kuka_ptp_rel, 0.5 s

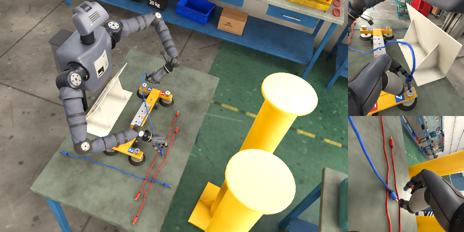R joints 38 41 -68 99 18 -40 11, 566 -136 875, 40 -17 -90, 61 78 12, 12, tips 15 28 124, 15 67 126, 7 43 74, -10 40 66, -21 39 60. L joints 79 65 -107 102 133 -79 -52, 295 256 995, -71 5 -70, 2 100 5, 4, tips 12 -32 124, 16 -58 125, 7 -45 63, -10 -43 56, -22 -42 51. Torso joints 802. Base. Camera 837 -1128 2478, -14 61 -78, 93 35 11

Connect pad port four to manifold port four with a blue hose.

R: PTP_REL {A1 -2.57, A2 -2.91, A3 0.02, A4 -5.69, A5 -3.33, A6 3.98, A7 0.30}
L: PTP_REL {A1 0.02, A2 0.03, A3 0.00, A4 0.08, A5 -0.02, A6 0.03, A7 0.04}
L: GRIP(0.0)
